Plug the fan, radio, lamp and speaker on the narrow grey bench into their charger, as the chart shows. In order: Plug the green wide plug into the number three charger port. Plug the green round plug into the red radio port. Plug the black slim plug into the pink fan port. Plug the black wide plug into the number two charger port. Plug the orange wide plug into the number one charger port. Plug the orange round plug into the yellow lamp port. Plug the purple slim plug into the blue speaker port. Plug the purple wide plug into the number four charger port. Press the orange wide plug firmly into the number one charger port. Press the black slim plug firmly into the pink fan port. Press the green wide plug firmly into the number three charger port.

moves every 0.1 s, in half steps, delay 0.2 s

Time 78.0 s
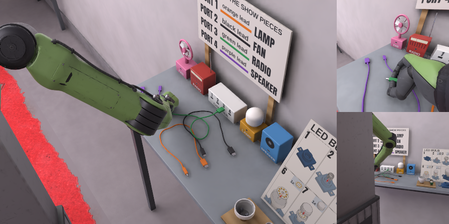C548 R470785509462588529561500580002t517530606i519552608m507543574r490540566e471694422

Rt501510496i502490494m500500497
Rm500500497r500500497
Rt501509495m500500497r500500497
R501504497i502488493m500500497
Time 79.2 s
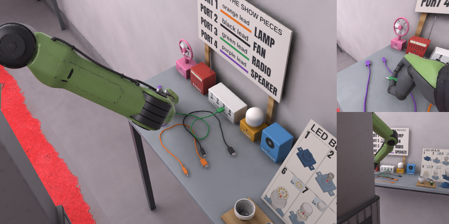C548 R470779509461588526560503580000t518534607i519554609m507544564r490542556e477687422

R498478501t500504497i500492495
Rt500504498
R499498498500500500500
hold
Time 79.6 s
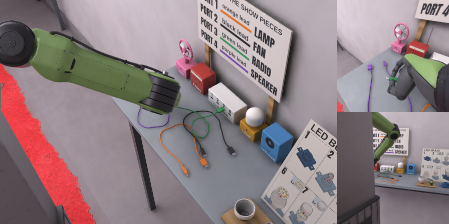C548 R470774509460589523560506580000t518534607i520554609m507544563r490543556e481680425

hold
hold
R501484502500486500500
R501468502500472500500
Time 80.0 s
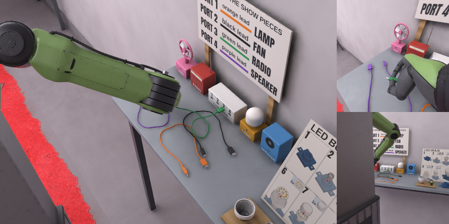C548 R470774509460589523560506580000t518534607i519554609m507544563r490543556e481679425

R502454504496458497500
R500448504491450496500
R499448507486448491500
R497456506483450489500t501505497
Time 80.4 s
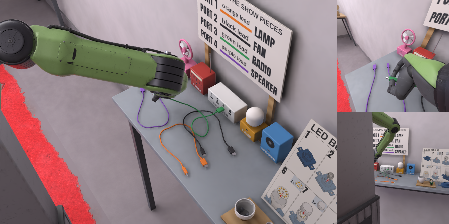C548 R470765509457590508535508593001t518534607i519554609m507544563r490543556e487665435

R496468505484460491500t501504497
R496480505488472495500
R499490503494484497500
R500496500497494499500
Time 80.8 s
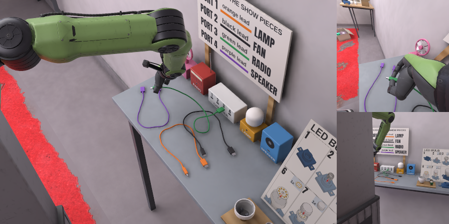C548 R470758510463592486507517598001t518533607i519554609m507544563r490543556e488650451

hold
hold
R500500500 B501500499
B509500496
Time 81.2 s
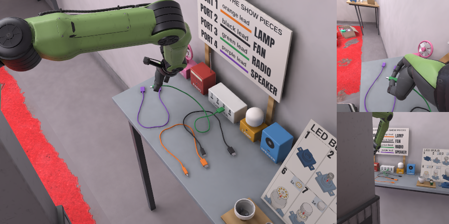C548 R470757509464592484504518598001t518533607i519554609m507544563r490543556e487649453

B523500491
B532500487
B530500486
B518500491
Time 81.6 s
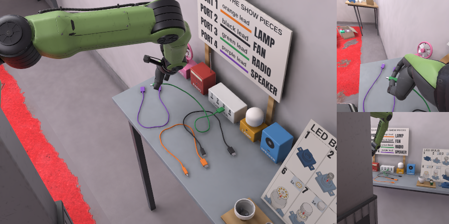C548 R470757515464592485506518598001t518533607i519554609m507544563r490543556e486649459

hold
hold
hold
hold
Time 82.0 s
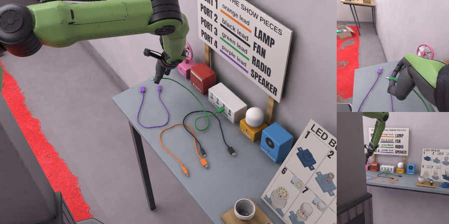C548 R471757518463592486508518598001t518533607i519554609m507544563r490543556e486649461

hold
hold
hold
hold
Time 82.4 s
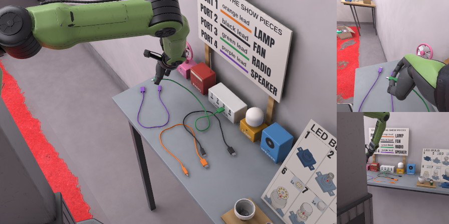C548 R471758519464592485508518598001t518533607i519554609m507544563r490543556e486649461

hold
hold
R499504503
R498516501e500516500
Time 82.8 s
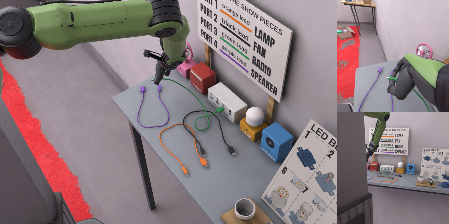C548 R471757518464592486507518598001t518533607i519554609m507544563r490543556e486649461

R500532500e500532500
R500546500e501544497
R501554502e500548496
R499554503e501548495
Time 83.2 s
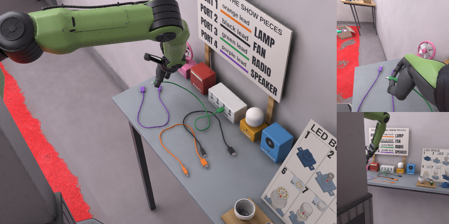C548 R471764518464592486508518598001t518533607i519554609m507544563r490543556e486655461

R499550503e500546500
R499536503e499538505
R499518503e499520505
hold
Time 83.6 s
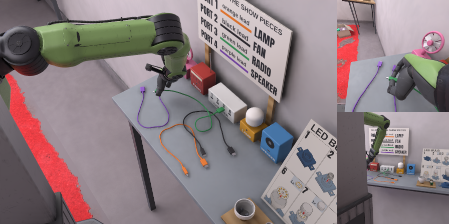C548 R471773518464592486508518598001t518533607i519554609m507544563r490543556e486665461

hold
hold
hold
R498494513497498495500
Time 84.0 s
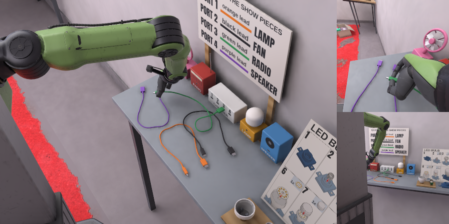C548 R471774518464592486507518598001t518533607i519554609m507544563r490543556e486665461

R498488529497498490500t501506496i502491494
R499480554505510485500t501507496i502490494
R499474570515526482500
R506470570520536482500i497489493
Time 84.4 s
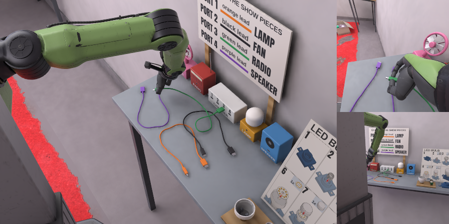C548 R471772524469594487511517598000t519534607i524553609m507544563r490543556e485662467

R513468559522540483500t502508495i496489492
R519468549522540483500
R520470535520540486500t502510494
R510482513518540499500t501512493i503487491r500500499
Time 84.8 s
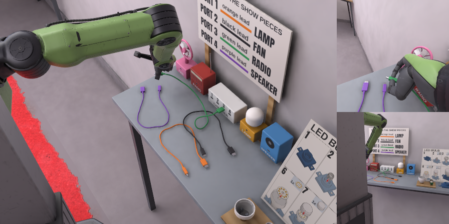C548 R474765539481598508539500592001t519533607i519553609m507544563r490543556e484661468

R501494495518538508500t501511494i503488492m500501499
R524492493513532495500t500508495i502490494
R550480499507526475500t500508496
R556478493504528470500t500508495
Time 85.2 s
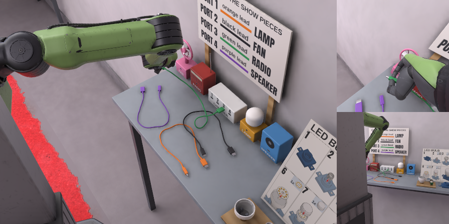C548 R478762540488596524563489577001t519533607i519553609m507545562r490543555e486666462

R549482481507534475500t500510494i501488492
R532488468510534485500t501512493i501487491
R520492459509532492500t501513493i502485490e503512485
R528488452508530486500t501515492i502484489e498488513
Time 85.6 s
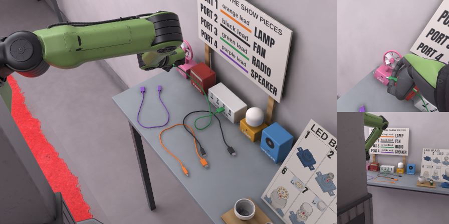C548 R488758537511595529575474560001t519533607i520553609m507545562r490543555e486665462

R536482450508530477500t501513492i502485490
R529482446513538483500t501515491i503484489
R520484442520546495500t502516490i504483488
R511492450527550507500
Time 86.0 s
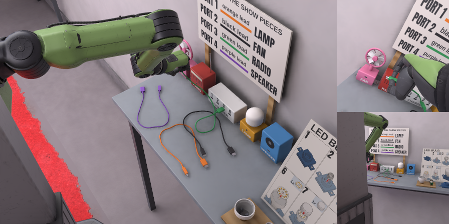C548 R495755527528591531584461538001t519533607i519553609m507545562r490543555e486664463

R505502469531548514500
R504512486533548518500
R502520496532548519500t501515491i504485489
R498528501530550520500t501513493i503487491
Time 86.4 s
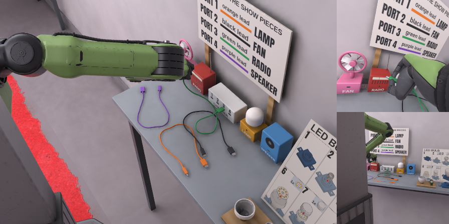C548 R497755519533586539594465496001t519533607i519553609m507545562r490543555e485682448

R499532503529554518500t501514492i504485490
R498534504523556517500t501516491i504484489
R497538506518556515500t501515491i504485489
R495540512512558514500t500510494i502489493
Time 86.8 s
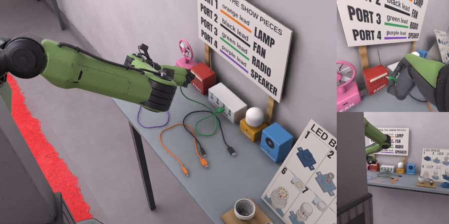C548 R497762520538582543587483454001t519533607i519553609m507545562r490543555e475703445

R494540513508558514500t500508495i502491494
R495540515503556512500
R498538517500550512500
R509534520499528510500i501490493
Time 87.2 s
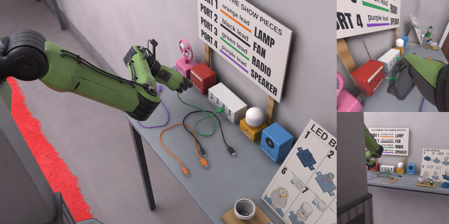C548 R496771522546584529561495421001t519534607i521553609m507545562r490543555e461718457

R519528517501510506500t501510494i501488492
R517516509t501511493i502487491
Rt501513492i503485490
R500498500500498500500t501512493i503486491
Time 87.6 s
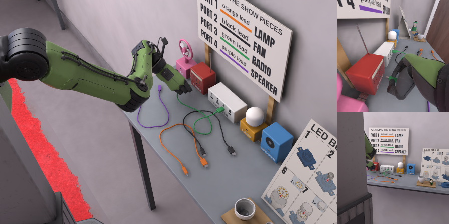C548 R499777526545586523550498413001t519534607i519554609m507545562r490543555e456720466

R500498500t501507496i502490494
hold
hold
hold
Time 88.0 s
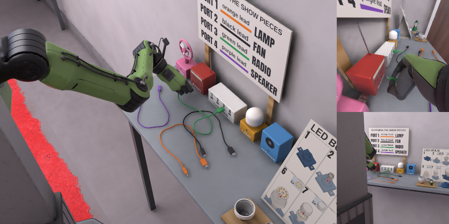C548 R499777526545586524550498414001t519533607i519554609m507545562r490543555e456720466

R509502504493496504500
R516504507486492508500
R516504507490494506500
R509502504
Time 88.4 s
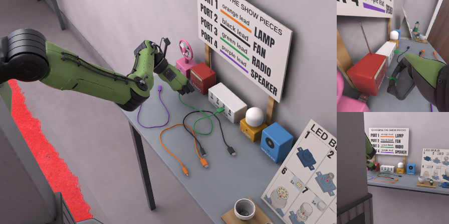C548 R501778526541589520553495415001t519533607i519554609m507545562r490543555e456719468

R504498502
hold
hold
hold
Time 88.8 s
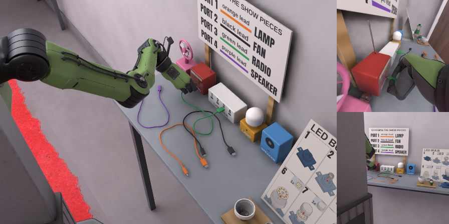C548 R502778527540589520554494416001t519533607i519554609m507545562r490543555e456718469

R503502501
hold
R504500502
hold
R503500505500500500500
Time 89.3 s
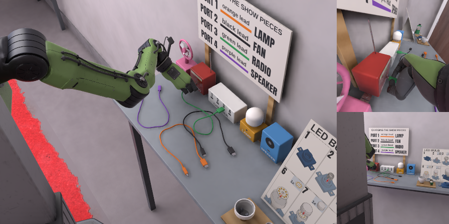C548 R502778527540589520554494416001t519533607i519554609m507545562r490543555e456718470

R505500504
R507500508t500508495
R508498509503500501500t500510494i502488492
R511498512t501512493i503487491
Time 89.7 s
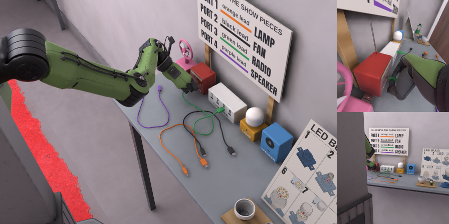C548 R503778528540590520554495416001t519533607i519554609m507545562r490543555e456718471

R512498514t502513493i503485490
Rt503514492i503483489
R508500509t503515491i504482487
Ri504482488
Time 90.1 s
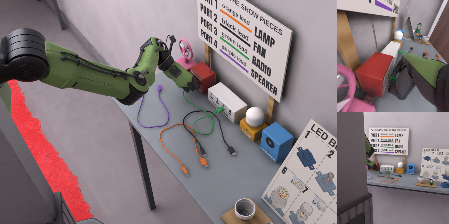C548 R504778529539590521554496416001t517534607i519554609m507545562r490543555e455718472

hold
hold
R506500506t502508496i502490495
R502500503t501500500i500499500
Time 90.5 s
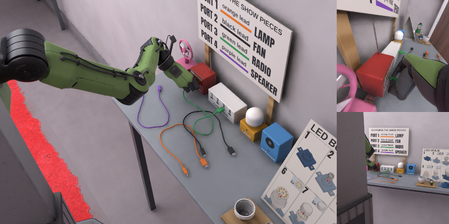C548 R504778529539590521554496416001t517534607i519554609m507545562r490543555e455718472

R499500503507498496500t500498500i500501500
R495500499514498492500t500496501i500503500
R480502489512498493500t500495500i500503499
R468502481507498496500i500503500
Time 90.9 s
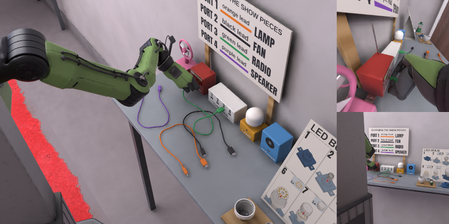C548 R504778529542587526554498416004t517532607i518556610m507545562r490543555e457718469

R475504484t500500499i499503499
R490504494t500503500
Ri499503499m500499504r500499504
Rm500499506r500499505
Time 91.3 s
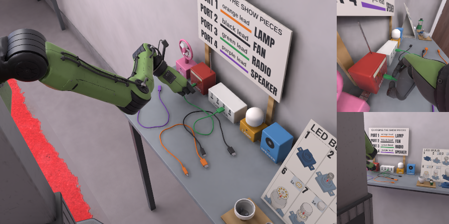C548 R499778526543585529555500417008t517530607i518560609m507545562r490543555e457720464

Ri500501499r500499506
Rm499500506r500499506
Rt501504499i501495499m499499507r500498506
R500502500t500505500
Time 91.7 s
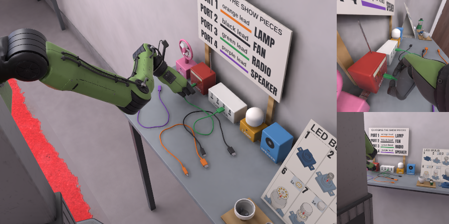C548 R499779526543585529555500417006t517532607i518562608m507544569r490541562e457720464

R501504502i500495500
Ri500495500
R500502500t500501500i500495500
R501500502t500501500i500501500
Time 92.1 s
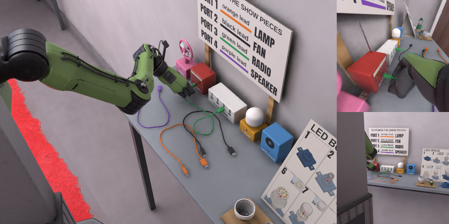C548 R500779526543586529555500417000t517537607i518557608m506543574r490540566e457720464

Rt501502497i501495497
R504500502t502512492i503487492m500500498r500501498
R505498504t503518487i504480487m500500497r500500497
R506496506500500500500t503521486i505479486m500500497
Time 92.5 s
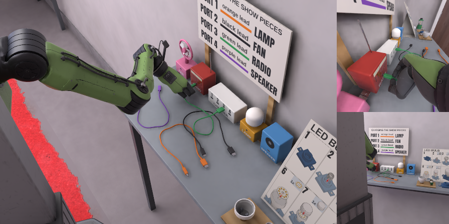C548 R500779526543586529555500417000t517536606i519556608m506543574r490540566e457720464

R507496508m500500497r500500497
R509496511i505479485m500500497r500500497
R512496514t504522485i505479484m500500497
R515498514500500500500m500500497r500501497
